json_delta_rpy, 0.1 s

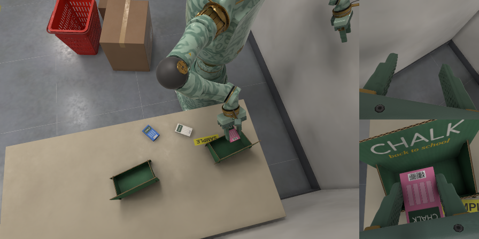R 388 -419 143, 52 -26 -81, -46 -89 -1, 45. L 524 334 217, 69 10 -72, 15 -99 1, 58. Base. Camera 359 -774 1010, -21 28 -94, 77 64 1

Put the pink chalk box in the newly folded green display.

{"right": {"grip": 0.38}, "base": {"forward": -0.5, "left": 1.9, "turn_left": 0.7}}
